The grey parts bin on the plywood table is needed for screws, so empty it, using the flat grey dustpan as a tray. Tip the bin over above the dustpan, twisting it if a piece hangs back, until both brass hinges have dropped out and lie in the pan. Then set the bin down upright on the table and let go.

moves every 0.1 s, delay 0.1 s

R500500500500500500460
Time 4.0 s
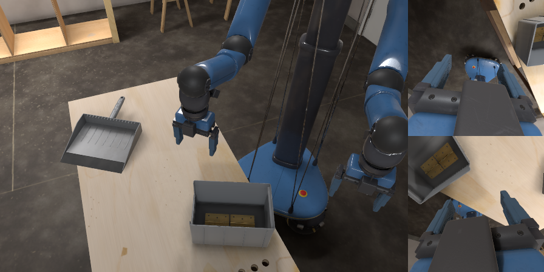C547 R495678403500600500409500541094e526644472 L593676358500600500409500541094e624643427

R503500499499499500460
R508501497498499500460
R516503492496497501500
R524505487494495502500
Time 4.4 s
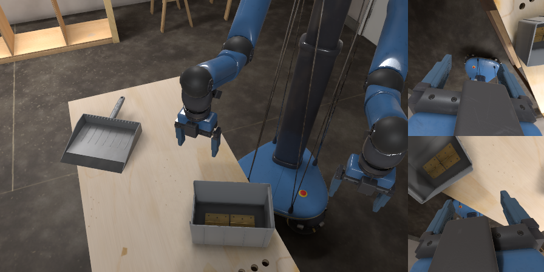C547 R497679402500600498408501540089e527645472 L593676358500600500409500541094e624643427

R532507483491494502469
R538509480489493503500
R541511478489493503500
R542512478489492502500
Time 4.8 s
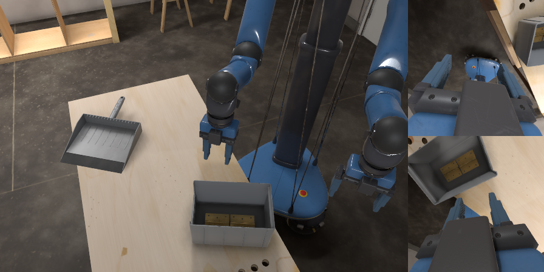C547 R512682393497599484405502530051e535651474 L593676358500600500409500541094e624643427

R541512478489492502500 L500499501
R541513478488492503500
R541513478488492503500
R541514479489493502500
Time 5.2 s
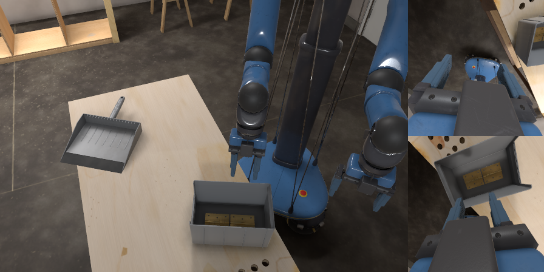C547 R531688383496594466402502518051e545656477 L593676358500600500409500541094e624643427

R537514481490493502500
R532512483491494502500
R524509488493496501500
R515506493495497501500
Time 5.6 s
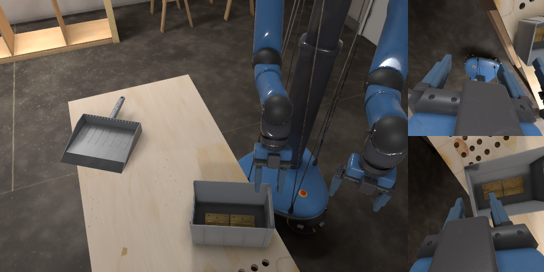C547 R545694375496589454400501509051e553660480 L593676358500600500409500541094e624643427

R508503496
R503501499499499500500
hold
hold
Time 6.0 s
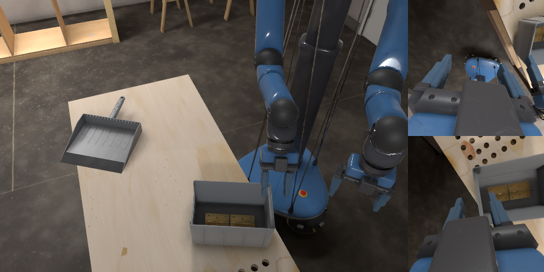C547 R549696373497587450400500506051e555660481 L593676358500600500409500541094e624643427

R500500500
R500504499
R499509497
R499516496
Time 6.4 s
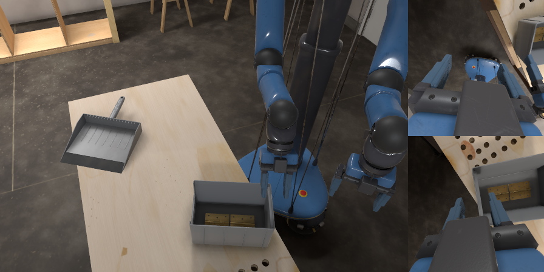C547 R549696373497587450400500506051e554660481 L593676358500600500409500541094e624643427

R499523494
R499529492
R499531492
R500527494
